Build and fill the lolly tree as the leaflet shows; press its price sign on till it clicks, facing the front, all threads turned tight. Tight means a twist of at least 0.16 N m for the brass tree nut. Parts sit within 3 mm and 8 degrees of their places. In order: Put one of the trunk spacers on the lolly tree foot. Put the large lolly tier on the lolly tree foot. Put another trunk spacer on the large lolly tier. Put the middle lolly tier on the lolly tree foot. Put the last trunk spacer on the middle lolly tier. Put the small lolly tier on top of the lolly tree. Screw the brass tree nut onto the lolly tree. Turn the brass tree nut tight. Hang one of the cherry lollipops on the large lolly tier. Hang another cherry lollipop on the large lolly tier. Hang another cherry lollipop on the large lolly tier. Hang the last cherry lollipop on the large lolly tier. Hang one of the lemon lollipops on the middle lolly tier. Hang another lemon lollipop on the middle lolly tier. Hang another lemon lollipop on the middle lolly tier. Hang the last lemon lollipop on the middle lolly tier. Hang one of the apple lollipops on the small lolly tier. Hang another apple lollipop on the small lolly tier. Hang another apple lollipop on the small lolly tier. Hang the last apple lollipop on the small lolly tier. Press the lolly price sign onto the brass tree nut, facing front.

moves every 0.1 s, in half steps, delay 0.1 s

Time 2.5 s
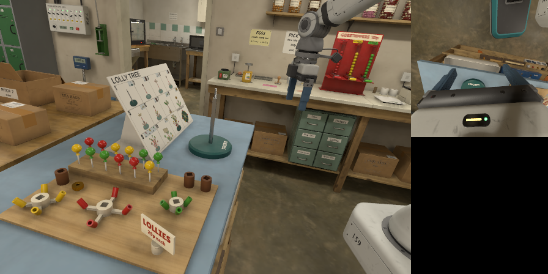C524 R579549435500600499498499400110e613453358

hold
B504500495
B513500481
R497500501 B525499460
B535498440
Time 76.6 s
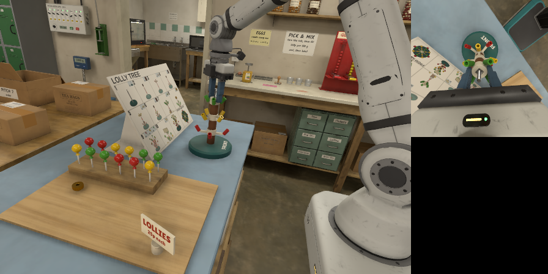C524 R514556453499600500556501417035e566464383

hold
hold
hold
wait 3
R500490500
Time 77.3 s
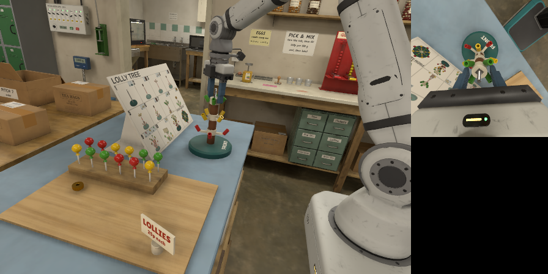C524 R514556453499600500556501417048e566464383

R500478500
R501458498
R497444497
R483434487
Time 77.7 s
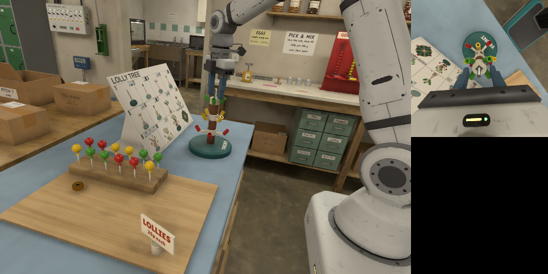C524 R514549452499600500556501417048e567463381

R465436474
R442450454500496500500
R427468440500492500500
R418490430500486500500
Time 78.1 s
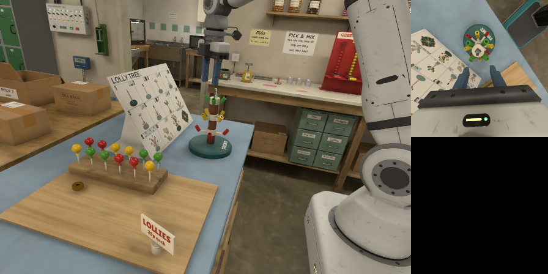C524 R504539444499600500558501418048e565461377

R416506429500480500500
R416520427498476499500
R416528427498476499497
R418534428499476502500
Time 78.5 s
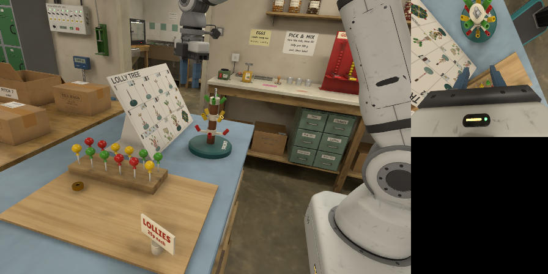C524 R487542430500600500569500428048e558463373

R420538429499476502495
R422542430500476500500
R421546431500476500500
R423552432500476500500
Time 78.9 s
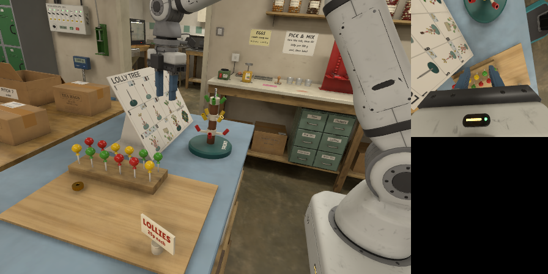C524 R471550416500600500580500441043e548467370

R425554433499476502496
R427554434499478502500
R427556434499478502500
R428558436500476500500
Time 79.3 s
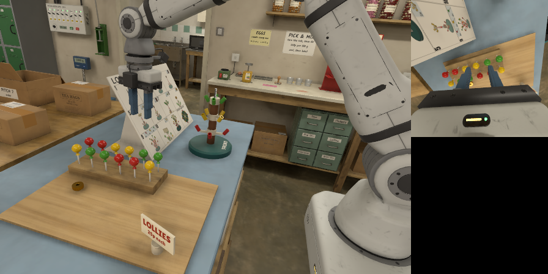C524 R457561403500600500589500454039e537473368

R428560436500476500500
R427560438500476500500
R427562438500476500500
R430560441500478500500
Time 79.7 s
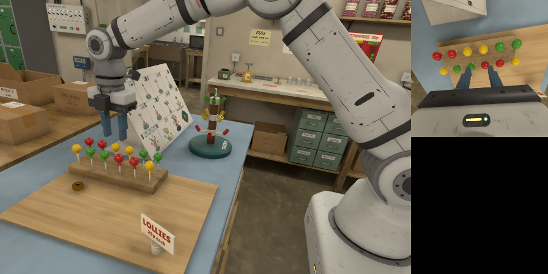C524 R442573391500600500595500470039e525483364

R433560445499480502500
R443552453499486502500
R451546460499490502500
R461538468
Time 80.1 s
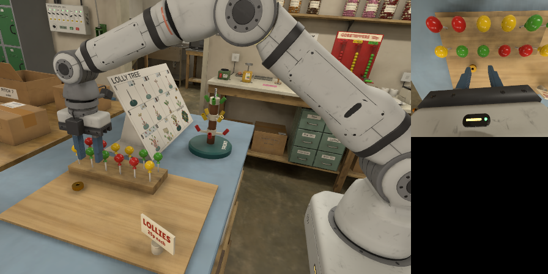C524 R430584381500600500598500480039e515495361

R471532476
R482520485
R488512491
R495504496
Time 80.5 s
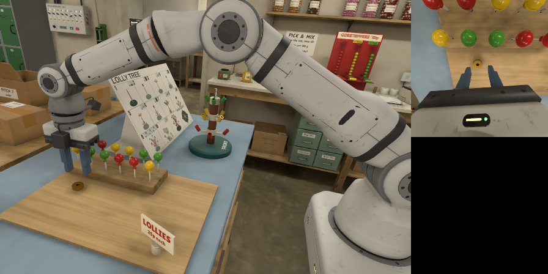C524 R425589377500600500598500481039e511500359

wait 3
R500500500
hold
hold
R498514499
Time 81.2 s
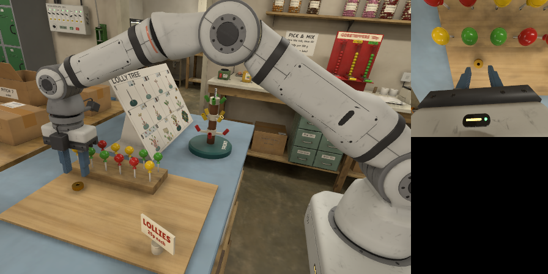C524 R425589377500600500598500481039e511500359

R496528499
R496544499
R496548500
R498542499
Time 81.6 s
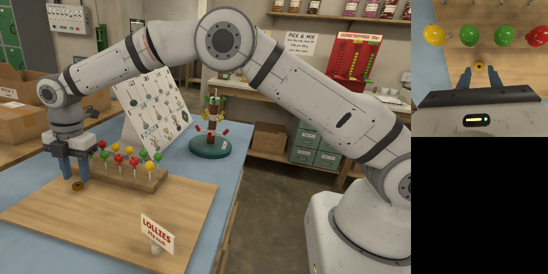C524 R424597377500600500598500481039e509504359

R500532500
R500514500
hold
hold
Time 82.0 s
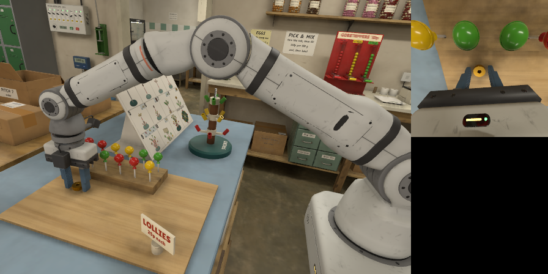C524 R424601377500600500598500481039e508506360

R500500500500500500461
hold
hold
hold
hold
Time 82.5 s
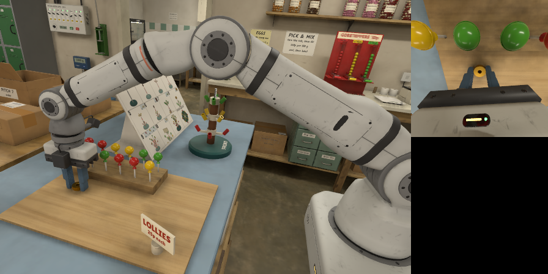C524 R424601377500600500598500481027e508506360

hold
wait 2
R502490501
R502476501
R505452504
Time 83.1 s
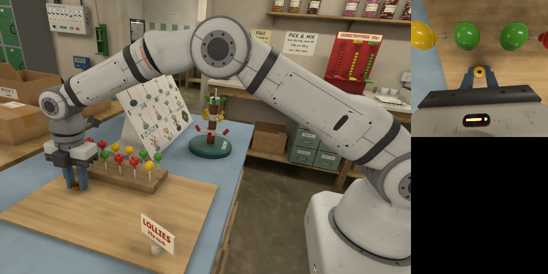C524 R424600377500600500598500481026e508506360

R512432509
R526416521
R542410531
R555414542
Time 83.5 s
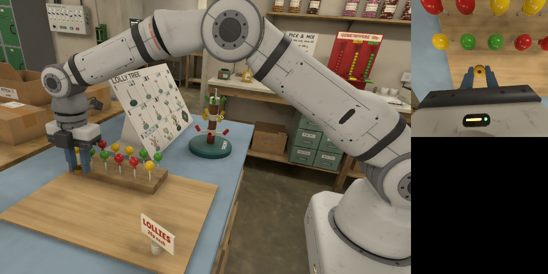C524 R429584381499600500598501481026e514495361

R564422550501498498500
R570434557
R575440563
R576446565
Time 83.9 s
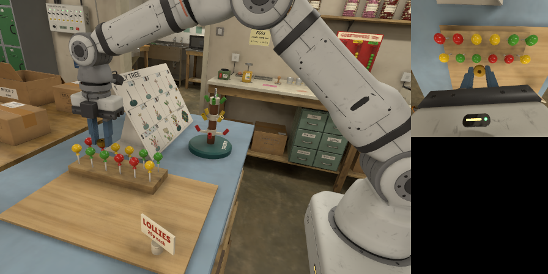C524 R442570392500600500598500482026e526482364

R579450567
R579456569500498500500
R581460569
R582462572501498498500
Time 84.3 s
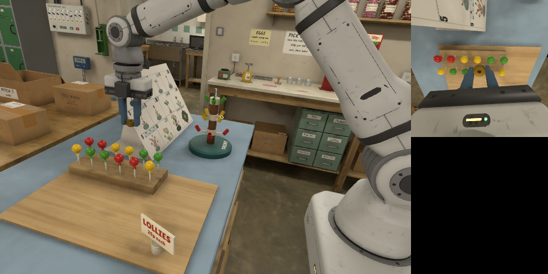C524 R458561405499600500598501483026e538473368

R582464572
R582466572
R582468572
R582466572500498500500
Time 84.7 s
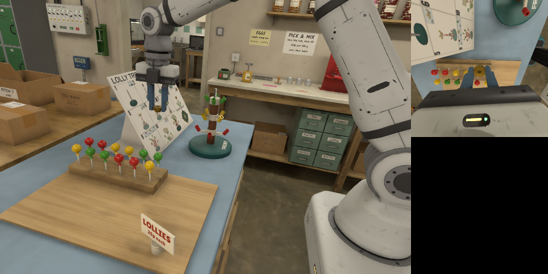C524 R474555419500600500599500483026e549467372

R584468573
R584468571
R584468571
R581466567
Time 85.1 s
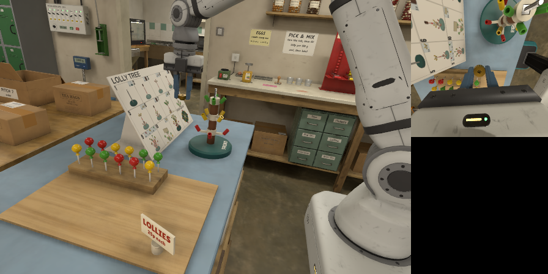C524 R489549432499600500599500484026e556464374

R576466565501498498500
R568470556
R561472549
R550478538
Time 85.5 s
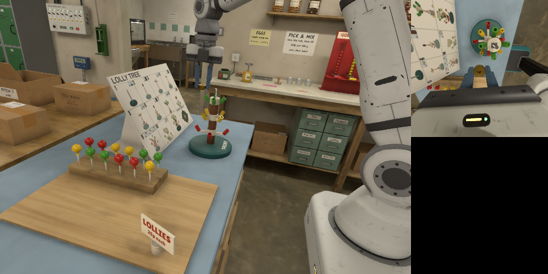C524 R504543444500600500599500485026e563462377

R539482532
R526490523
R517494513
R509498505
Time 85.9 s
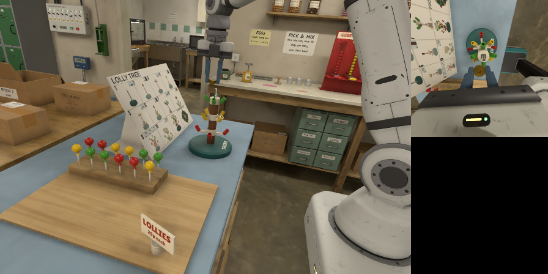C524 R511540450500600500599500485026e567462379

hold
hold
hold
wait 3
R505502504
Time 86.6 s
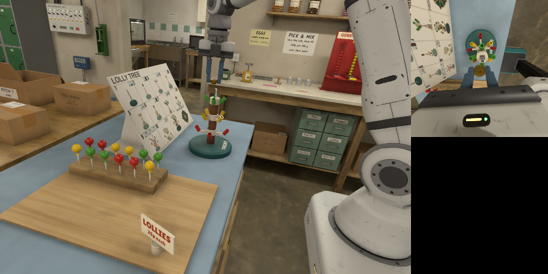C524 R512540450500600500599500485026e567462379

R512506509
R515512512
R515516512
R508520507
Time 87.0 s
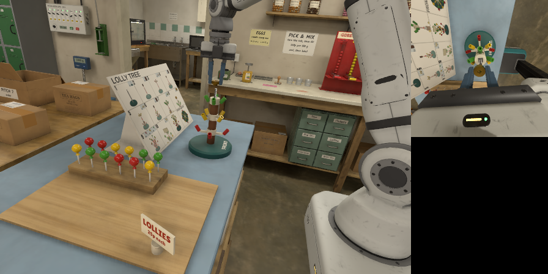C524 R514541452500600500599500485026e567462380

R503520503
R500516500
R500510500
hold
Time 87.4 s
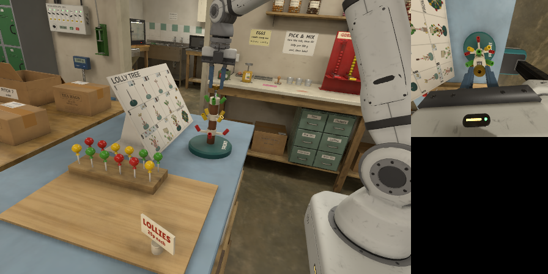C524 R514545452500600500599500485026e567462381

hold
hold
R500506500
R500514500
R500526500
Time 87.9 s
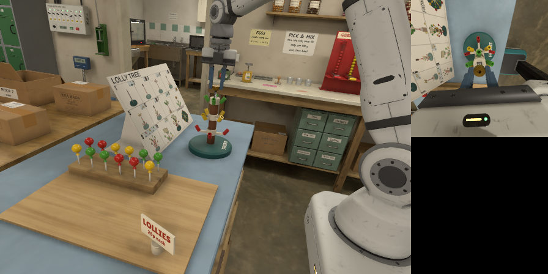C524 R514546452500600500599500485026e567463381

R500528500
R500524500
R500514500500506500500
R500506500500534500500
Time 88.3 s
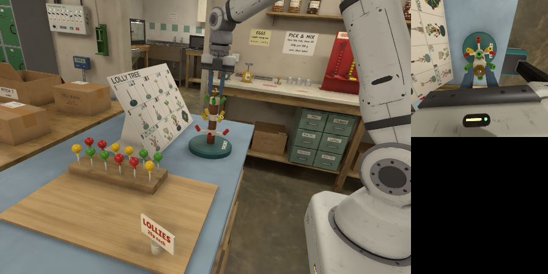C524 R514551453500600500599500485026e566463382

R500504500500566500500
R500504500500592500500
R500504500500606500500
R500504500500612500500
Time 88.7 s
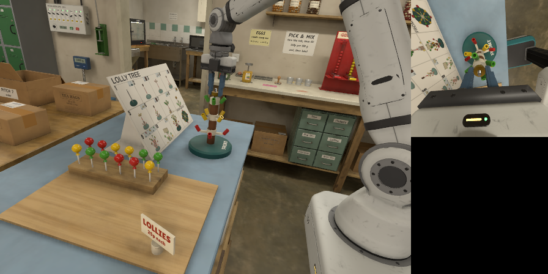C524 R514551453500600500581500442026e566463382

R500504500499614502500
R500504500499614502500
R500504500500616500500
R501504498500616500500
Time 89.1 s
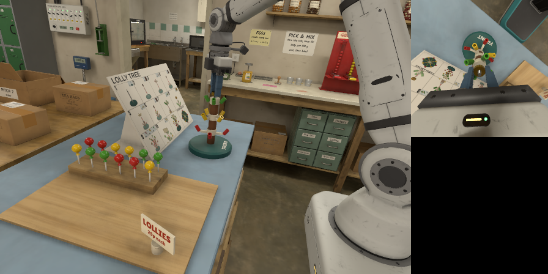C524 R514551453500600500517500401026e566463382

R501504498500614500500
R501504498500614500500
R501504498500614500500
R501504498500614500500
